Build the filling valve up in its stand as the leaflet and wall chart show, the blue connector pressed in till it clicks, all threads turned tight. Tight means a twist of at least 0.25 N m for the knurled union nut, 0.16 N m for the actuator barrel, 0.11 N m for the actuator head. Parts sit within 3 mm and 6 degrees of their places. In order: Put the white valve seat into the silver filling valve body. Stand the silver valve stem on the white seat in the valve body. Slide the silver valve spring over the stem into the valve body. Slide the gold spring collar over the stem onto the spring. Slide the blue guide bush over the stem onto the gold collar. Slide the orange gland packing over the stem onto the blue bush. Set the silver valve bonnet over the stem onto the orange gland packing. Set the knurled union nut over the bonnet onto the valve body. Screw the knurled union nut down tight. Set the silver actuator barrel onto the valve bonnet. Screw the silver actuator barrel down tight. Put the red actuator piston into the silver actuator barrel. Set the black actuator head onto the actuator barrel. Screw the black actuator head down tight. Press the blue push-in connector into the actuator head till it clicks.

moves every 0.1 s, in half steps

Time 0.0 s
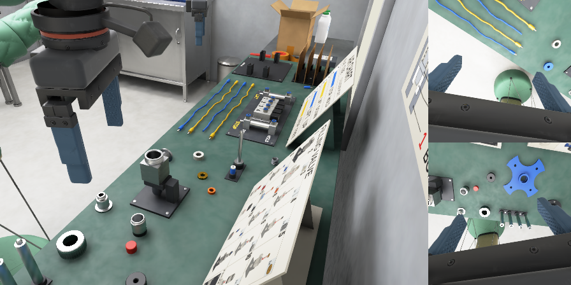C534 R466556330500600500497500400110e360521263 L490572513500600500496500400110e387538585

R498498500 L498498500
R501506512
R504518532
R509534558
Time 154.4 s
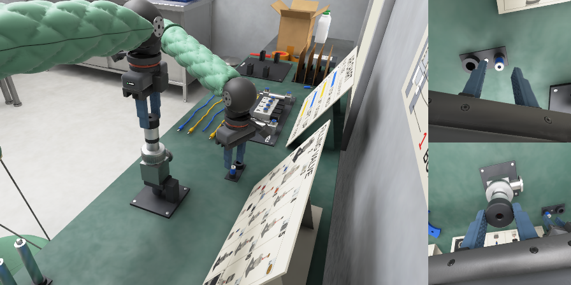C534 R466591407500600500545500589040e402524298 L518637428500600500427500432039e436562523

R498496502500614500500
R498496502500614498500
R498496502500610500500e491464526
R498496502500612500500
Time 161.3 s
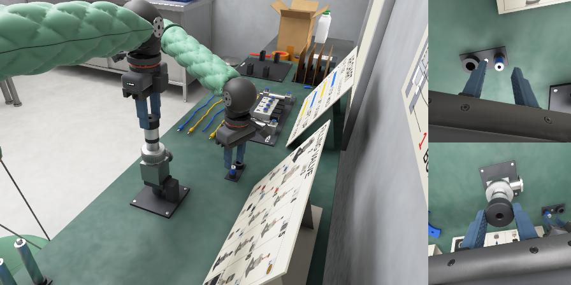C534 R466591407500600500545500589040e402523298 L518637428500600500427500432039e436562523

R498498502500612500500
R498498502500614500500e491464524 L498504502
R498498502500612500500 L498518502
R498498502500610500500 L496526502
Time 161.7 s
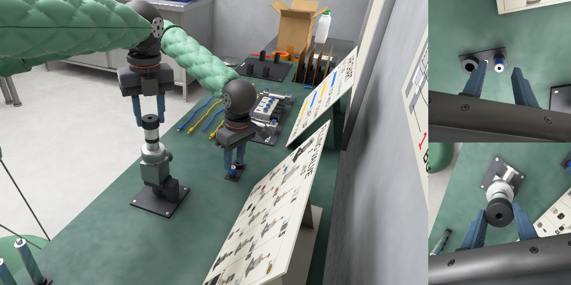C534 R466592407500600500596500528040e398514302 L518639428500600500427500432039e437563523

R498498502500612500500e490460533 L498526502
R498496500500590500500 L498518502
R498496500500546498500
hold
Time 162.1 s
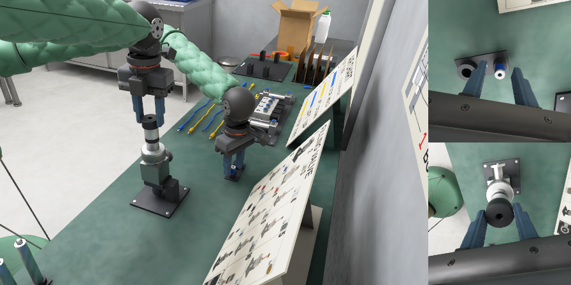C534 R466592407500600500595500470040e394507306 L518643428500600500427500432039e437565524

hold
R498496502500502500500
R498496502500502500514 L498496500500500500461
hold
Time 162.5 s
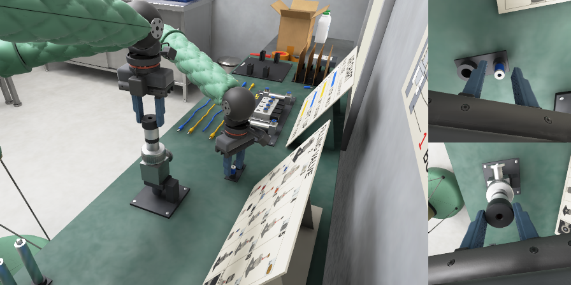C534 R466592407500600500595500469051e394507306 L518643428500600500427500432038e437565523

hold
hold
hold
hold
R498488500
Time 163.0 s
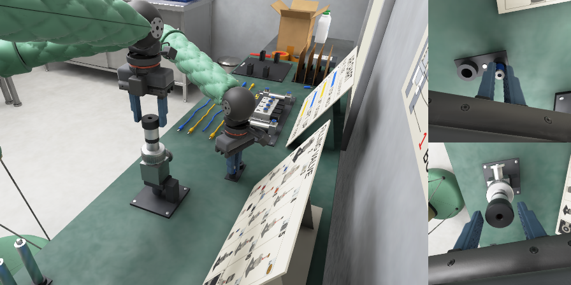C534 R466592407500600500595500469054e394507306 L518643428500600500427500432013e437565523

R498470500
R504460498 L498486502
R514462491 L498466502
R531472478 L492446498
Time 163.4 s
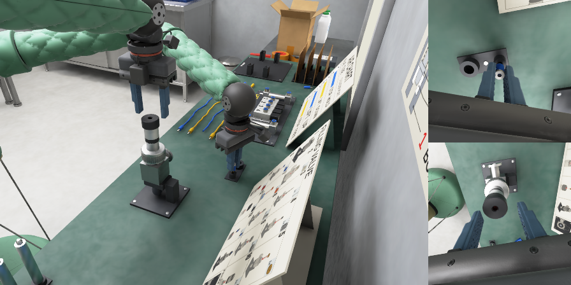C534 R467585406500600500595500469054e392505306 L518640428500600500427500432013e437564524

R554480463 L484436493e497478490
R572488452 L471428487e496470492
R581492446 L455418482e492462496
R583494446 L447412481e492462496
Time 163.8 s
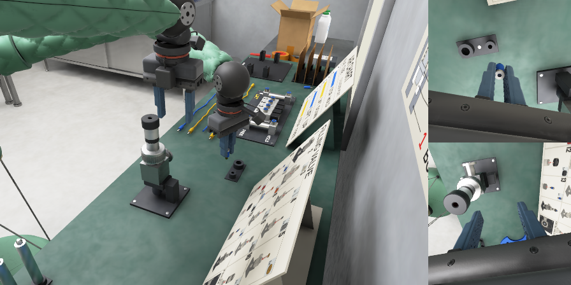C534 R482583397500600500595500469054e395509304 L513626425500600500427500432013e434556525

R583494446 L443408479e490462497
R581494448 L441410477e492466494
R583496448 L441410477e490464495
R582496450 L443414479e492466490
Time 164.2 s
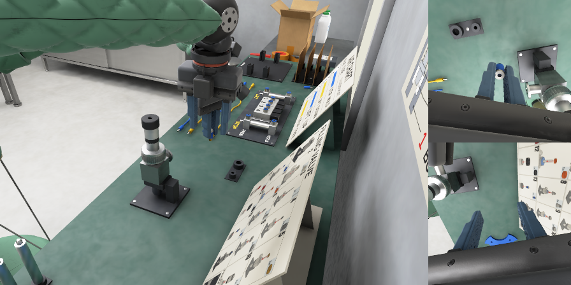C534 R502582384500600501595500469054e400514305 L499605420500600500427500432013e431545527

R580498450 L441410479e490464491
R568496457 L439412477e489464489
R549496470 L437418477e489468489
R525494483 L433422473e491470486
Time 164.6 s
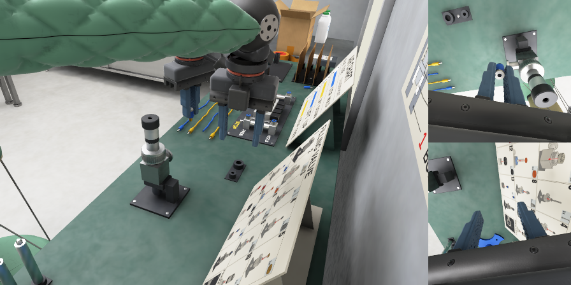C534 R515582375500600501595500469054e405519308 L486588415500600500427500432013e427535527

R510496494 L424424472e489468487
L422446470e493476486
L422470470e497488488
L431494475e501496488
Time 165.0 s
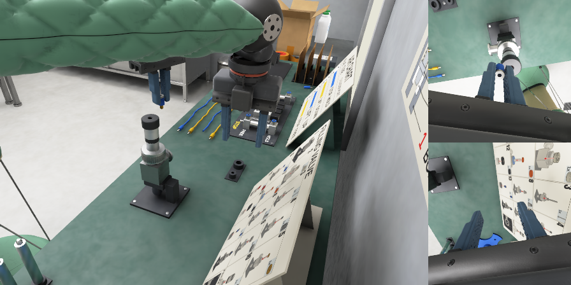C534 R516582374500600500595500469054e406520309 L470578408500600500427500432013e423527525

L449512483e506506492
L469516490
hold
hold
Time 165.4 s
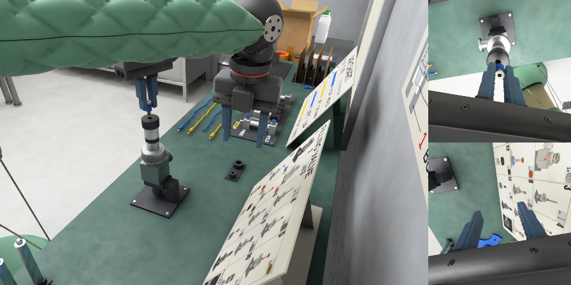C534 R516582375500600500595500469054e406520309 L465581406500600500427500432013e423527525

hold
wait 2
L498498504
hold
R496496504
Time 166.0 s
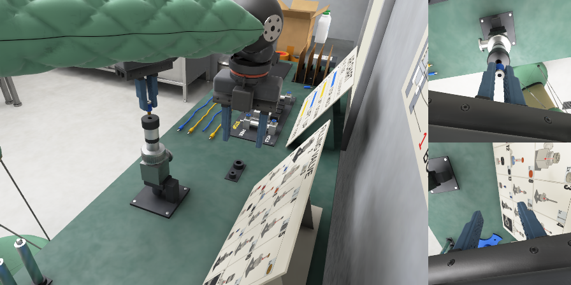C534 R516582375500600500595500469054e406520309 L465581406500600500427500432013e423527525

hold
hold
hold
R498496500 L496504504
L498510506
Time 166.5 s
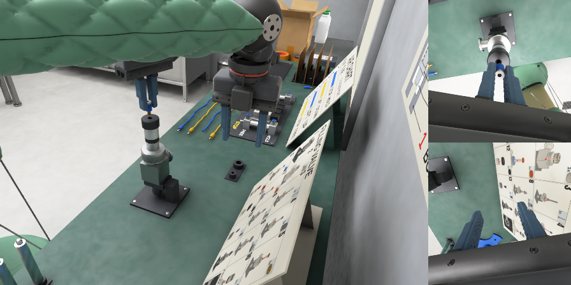C534 R516582375500600500595500469054e406520309 L465581406500600500427500432013e423527525

R498496502 L498512506
L498510504
L498510502
L498510502
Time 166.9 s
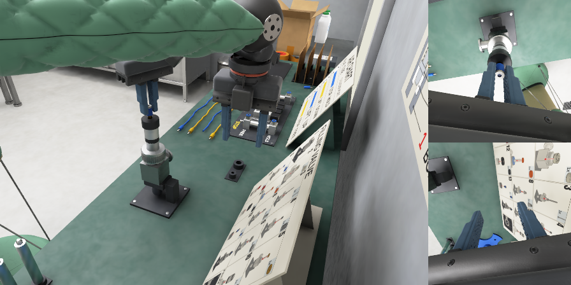C534 R516582375500600500595500469054e406520309 L465584407500600500427500432014e424529526

L498512502
L498514502
L498516502
L498520502
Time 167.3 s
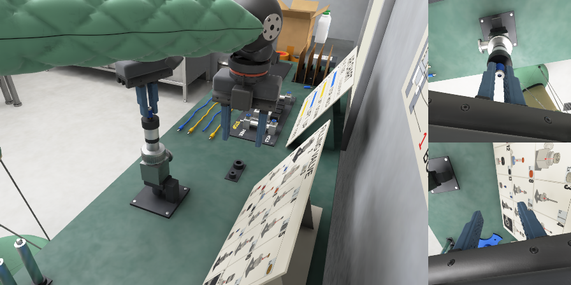C534 R516582375500600500595500469054e406520309 L465585407500600500427500432013e424529526

L498522502
L498522502
hold
hold
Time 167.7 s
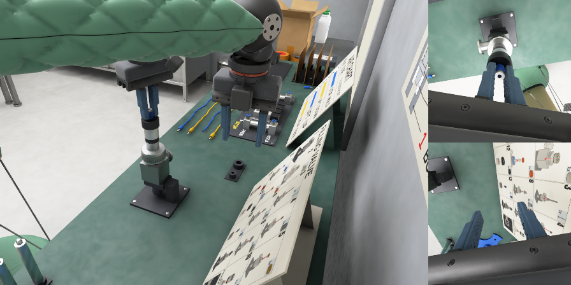C534 R516582375500600500595500469054e406520309 L465587407500600500427500432014e425530526

hold
L498512502e506510494
L496506502
L496500502
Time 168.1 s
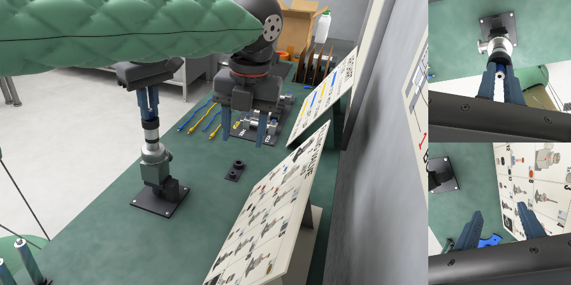C534 R516582375500600500595500469054e406520309 L465587407500600500427500432013e424530526

L496496502
hold
hold
hold
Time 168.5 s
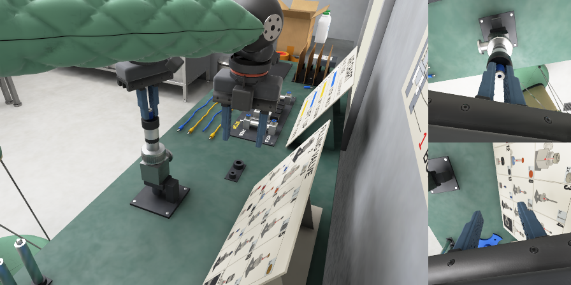C534 R516582375500600500595500469054e406520309 L465587407500600500427500432013e424530526

L496494502500500500514
hold
hold
L498498502
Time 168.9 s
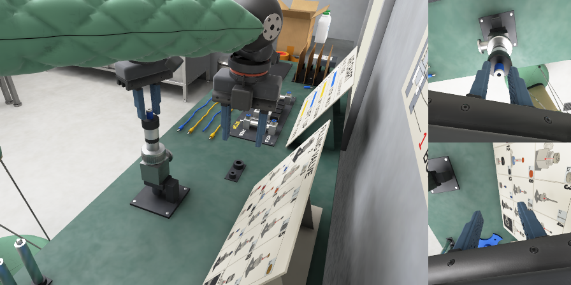C534 R516581375500600500595500469054e406520309 L465586407500600500427500432027e424529526

L500496502
L500480502
L496460502
L490448505e496488496
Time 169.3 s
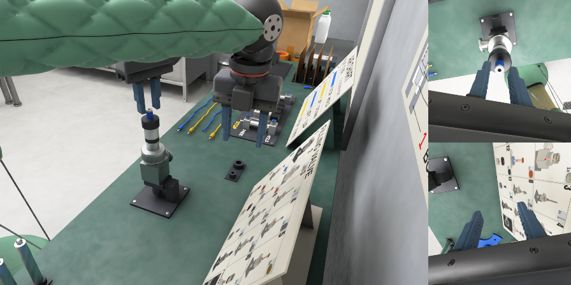C534 R516582375500600500595500469054e406520309 L465583407500600500427500432027e423528526

L483442511e492484500
L471432517e487480511
L461426524500500500532e481478517
L457424528e479478521
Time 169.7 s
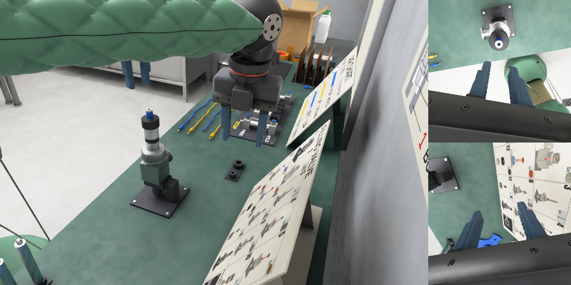C534 R516582375500600500595500469054e406520309 L460569410500600500427500432027e419522529

L457432526e481482519
L465446522e487488515
L475462515e492494508
L486480509
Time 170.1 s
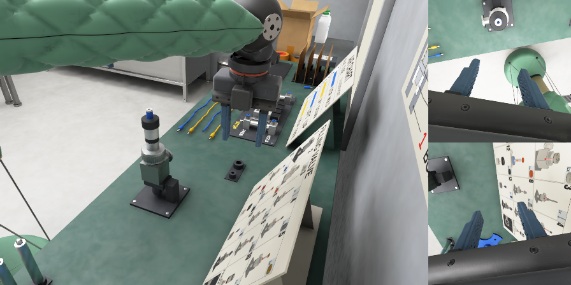C534 R516582375500600500595500469054e406520309 L453558414500600500427500432059e414517533

L494492504
hold
hold
hold
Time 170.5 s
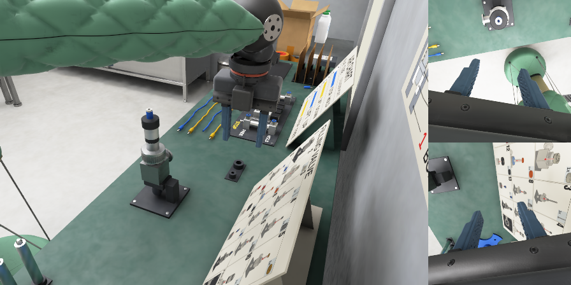C534 R516582375500600500595500469054e406520309 L453557414500600500427500432059e414516534

hold
hold
hold
hold
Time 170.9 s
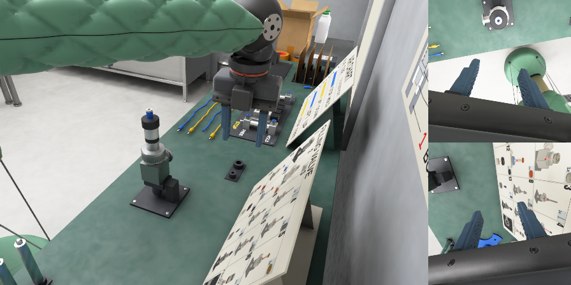C534 R516582375500600500595500469054e406520309 L453557414500600500427500432059e414516533

hold
